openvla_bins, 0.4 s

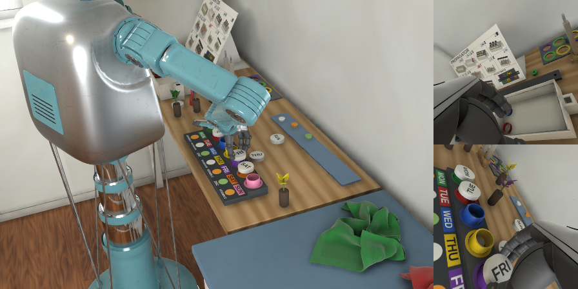R 68 25 1709, 8 85 52, 55 -47 69, 43, tips 15 17 124, 21 75 125, 4 75 125. L -293 -408 2137, 8 85 52, -66 43 -62, 47, tips 15 -16 125, 21 -78 126, 4 -78 126. Base. Camera 983, -8 -85 -52

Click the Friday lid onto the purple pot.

128 133 131 128 128 128 76 128 128 128 128 128 128 128 128 128 128 128 128 128 128 128 125 128 128 128 128 128 128 128 128 128 128 128 128
